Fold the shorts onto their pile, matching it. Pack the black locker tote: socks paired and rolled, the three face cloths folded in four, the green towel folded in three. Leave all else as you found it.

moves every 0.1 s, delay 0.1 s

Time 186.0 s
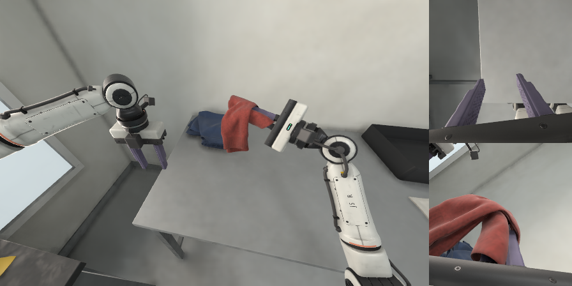C543 R517557352424497564545425549005e582606252 L447602328500600500600500497059e386547287 E506543

hold
hold
hold
hold
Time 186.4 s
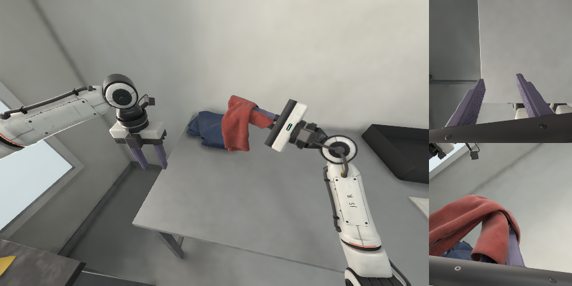C543 R517557352424497564545425549005e582606252 L447602328500600500600500497059e386547287 E506543

hold
hold
hold
hold
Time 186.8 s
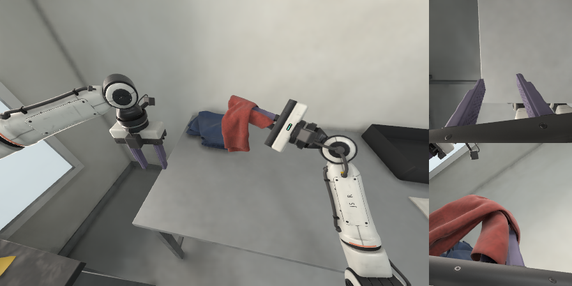C543 R517557352424497564545425549005e582606252 L447602328500600500600500497059e386547287 E506543

hold
hold
hold
hold
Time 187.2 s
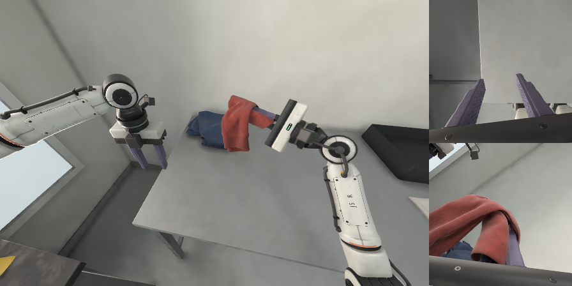C543 R517557352424497564545425549005e582606252 L447602328500600500600500497059e386547287 E506543

hold
hold
hold
hold
hold
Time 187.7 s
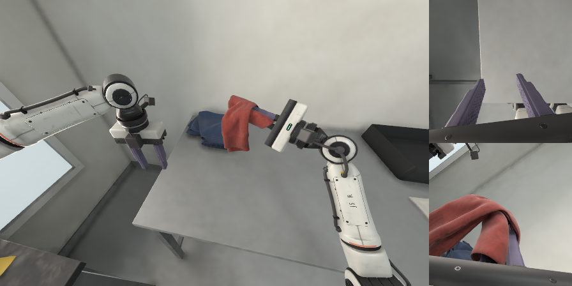C543 R517557352424497564545425549005e582606252 L447602328500600500600500497059e386547287 E506543

hold
hold
Re508497500
Re523491500
Re534485500
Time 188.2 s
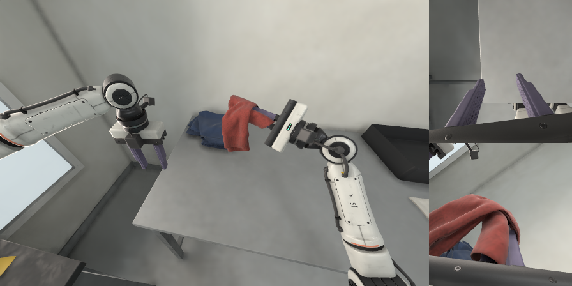C543 R517557352424497564545425549005e584605251 L447602328500600500600500497059e386547286 E506543

Re536482500
Re534479501 Le499496500
Re532477502
Re530475502
